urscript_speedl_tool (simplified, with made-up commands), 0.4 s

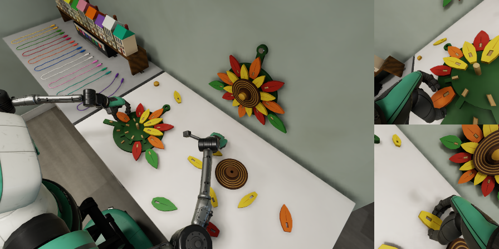R 112 840 502, -1 100 0, 49 0 87, 33, tips 14 19 125, 23 67 125, 6 68 125, -10 40 65, -22 40 59. L -334 824 696, 1 100 0, -64 0 -77, 46, tips 14 -12 124, 24 -73 125, 6 -73 126, -10 -43 56, -22 -42 51. Base. Camera 855, 0 79 61, 100 0 0

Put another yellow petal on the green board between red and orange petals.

right: speedl(in_tool([0.014, -0.005, -0.092, 0.00, 0.00, 0.07]), a=5)
right: rq_move(211)
right: set_thumb([0.001, 0.011, -0.002])
right: set_index([0.001, -0.006, 0.000])
right: set_middle([-0.002, -0.007, -0.003])
right: set_ring([0.000, 0.000, -0.007])
right: set_little([0.002, 0.000, -0.008])
left: speedl(in_tool([0.000, 0.004, -0.054, 0.00, 0.00, 0.05]), a=5)
left: rq_move(106)
left: set_thumb([0.002, -0.005, 0.000])
left: set_index([0.000, -0.011, 0.000])
left: set_middle([0.000, -0.010, 0.000])
left: set_ring([0.000, 0.003, 0.012])
left: set_little([0.001, 0.004, 0.012])
set_base([0.000, 0.000, 0.000])
